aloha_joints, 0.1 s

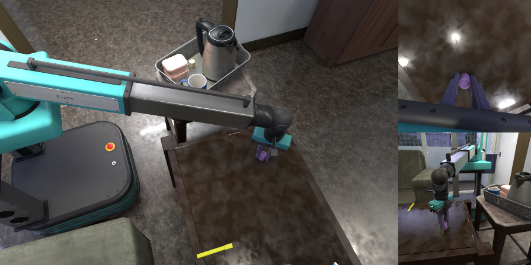R joints 24 80 339 0 -80 -75, 820 -351 498, 0 0 -100, -77 64 0, 27. Torso joints 396. Camera 426 -683 1432, 18 48 -86, 94 -35 0
[0.427, 1.396, 0.339, -0.002, -1.397, -1.305, 0.21, 0.396]

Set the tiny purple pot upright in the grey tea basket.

[0.427, 1.401, 0.339, -0.002, -1.402, -1.305, 0.00, 0.396]
